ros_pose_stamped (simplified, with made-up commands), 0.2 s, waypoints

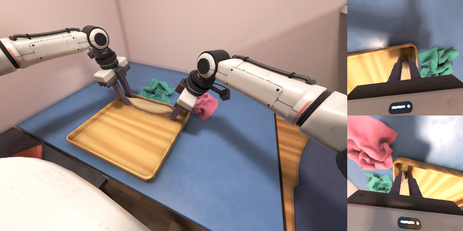R 499 263 34, 10 47 -88, -98 -12 -17, 22. L 473 487 27, 18 -7 -98, 98 12 17, 22. Base. Head 32 42. Camera 141 44 398, 63 39 -67, 53 -85 0
right_pose: {position: {x: 0.4991, y: 0.2629, z: 0.0337}, orientation: {x: -0.739, y: 0.626, z: 0.119, w: 0.218}}
right_gripper: {position: 0.0217}
left_pose: {position: {x: 0.4734, y: 0.4869, z: 0.0274}, orientation: {x: 0.661, y: 0.744, z: 0.036, w: 0.090}}
left_gripper: {position: 0.0225}
base: {forward: 0.0000, left: 0.0000, turn_left: 0.000}
head: {pan: 0.558, tilt: 0.733}

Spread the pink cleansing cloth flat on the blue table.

right_pose: {position: {x: 0.4982, y: 0.2573, z: 0.0419}, orientation: {x: -0.738, y: 0.628, z: 0.117, w: 0.218}}
right_gripper: {position: 0.0247}
left_pose: {position: {x: 0.4725, y: 0.4900, z: 0.0354}, orientation: {x: 0.663, y: 0.743, z: 0.036, w: 0.089}}
left_gripper: {position: 0.0255}
head: {pan: 0.561, tilt: 0.733}
